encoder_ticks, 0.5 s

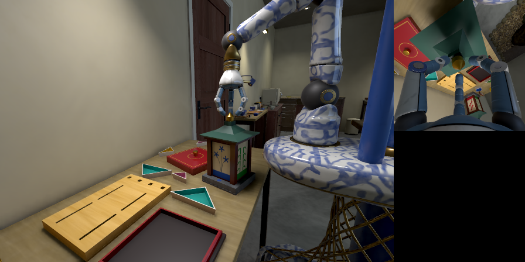R joints -24 -4 -3 125 10 58 -92, 340 145 281, -4 14 -99, -31 94 15, 42, tips 0 -30 147, 25 15 146, -25 14 146. Torso joints 570. Base. Camera 126 775 364, 48 -84 -23, -87 -49 -3
1779,2008,2015,3474,2161,2705,996,42,0,-30,147,25,15,146,-25,14,146,570,0,0,2048

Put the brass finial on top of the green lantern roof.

1749,2003,2067,3435,2052,2752,1136,42,0,-30,147,25,15,147,-25,14,147,570,0,0,2048
